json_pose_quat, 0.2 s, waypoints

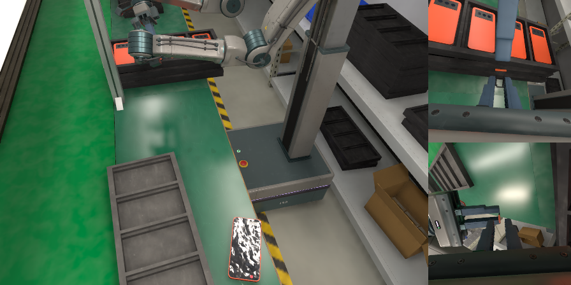R 553 -34 963, -17 69 -70, -24 -72 -65, 17. L 546 11 932, -26 -70 -67, -95 7 29, 14. Camera 585 988 1553, -16 -65 -74, -97 23 1
{"right": {"position": [0.553, -0.034, 0.963], "rotation": [0.367, -0.918, 0.081, 0.127], "gripper": 0.017}, "left": {"position": [0.546, 0.011, 0.932], "rotation": [0.373, 0.664, -0.628, 0.160], "gripper": 0.014}}

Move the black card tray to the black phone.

{"right": {"position": [0.553, -0.033, 0.962], "rotation": [0.367, -0.918, 0.082, 0.127]}, "left": {"position": [0.546, 0.009, 0.935], "rotation": [0.374, 0.666, -0.625, 0.159], "gripper": 0.011}}
